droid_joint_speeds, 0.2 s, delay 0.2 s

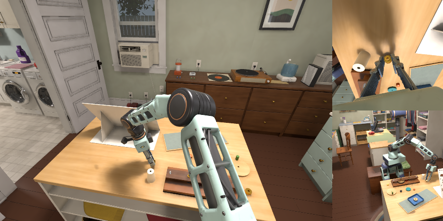R joints -8 53 30 80 -43 64 -49, 567 185 42, 4 -26 -97, 98 19 -1, 25. Torso joints 386. Base. Camera 10 131 685, 85 -4 -52, -4 -100 0

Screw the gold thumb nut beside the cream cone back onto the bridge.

[-0.52, 0.42, -0.31, -0.49, -0.28, 0.56, 0.17, 0.90, 0.000, 0.000, 0.000, 0.00]
